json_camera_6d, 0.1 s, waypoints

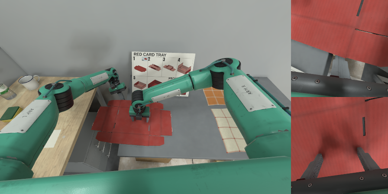R -33 144 725, 0 64 77, 100 6 -5, 80. L -165 21 855, 34 85 39, -94 28 21, 0. Base. Head -4 50. Camera 1526, 0 -64 -77
{"right": {"position": [-0.033, 0.144, 0.725], "rotation": [0.074, -0.770, 0.633, 0.997, 0.058, -0.047], "gripper": 0.080}, "left": {"position": [-0.165, 0.021, 0.855], "rotation": [-0.072, 0.442, -0.894, -0.936, 0.279, 0.213], "gripper": 0.000}, "base": [0.000, 0.000, 0.000], "head": [-0.076, 0.878]}

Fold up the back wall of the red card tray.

{"right": {"position": [-0.034, 0.145, 0.727], "rotation": [0.074, -0.767, 0.637, 0.997, 0.065, -0.038], "gripper": 0.080}, "left": {"position": [-0.165, 0.021, 0.844], "rotation": [-0.071, 0.442, -0.894, -0.939, 0.274, 0.210], "gripper": 0.000}, "base": [0.000, 0.000, 0.000], "head": [-0.076, 0.878]}
